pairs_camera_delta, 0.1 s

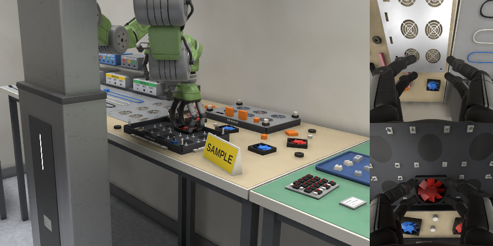R 6 13 1332, -1 97 26, -66 -20 72, 53, tips 19 -35 145, 18 34 146, -18 34 146, -18 -35 146. L -117 -184 1647, -1 96 26, -66 -20 73, 54, tips 18 35 147, 18 -35 147, -18 -35 146, -18 35 146. Base. Camera 382, 1 -97 -26

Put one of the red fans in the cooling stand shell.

R: position x=+1 y=+0 z=+0 rotation rx=-0.1 ry=+0.1 rz=-0.1 grip=-15 thumb thumb_x=+0 thumb_y=+27 thumb_z=-8 index index_x=+0 index_y=-38 index_z=-13 middle middle_x=+0 middle_y=-37 middle_z=-13 ring ring_x=+0 ring_y=+38 ring_z=-13 | L: position x=+1 y=+1 z=+1 rotation rx=-0.1 ry=-1.0 rz=-0.2 grip=+4 thumb thumb_x=+0 thumb_y=+3 thumb_z=+0 index index_x=+0 index_y=-3 index_z=+0 middle middle_x=+0 middle_y=-3 middle_z=+0 ring ring_x=+0 ring_y=+3 ring_z=+0 | base forward=+0 left=+0 turn_left=+0.0
